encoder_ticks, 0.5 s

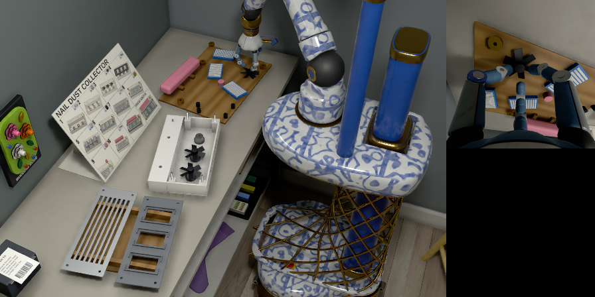R joints 39 46 -2 102 2 31 -116, 415 -313 60, 1 -2 -100, 28 96 -1, 32, tips 0 -24 147, 21 12 146, -21 12 147. Torso joints 581. Base. Camera -214 1438 1462, 28 -65 -71, -92 -38 -1
2497,2575,2023,3211,2072,2396,724,32,0,-24,147,21,12,146,-21,12,147,581,0,0,2048

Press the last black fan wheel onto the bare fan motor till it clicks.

2499,2611,2024,3199,2074,2373,732,32,0,-24,147,20,12,147,-21,12,147,581,0,0,2048
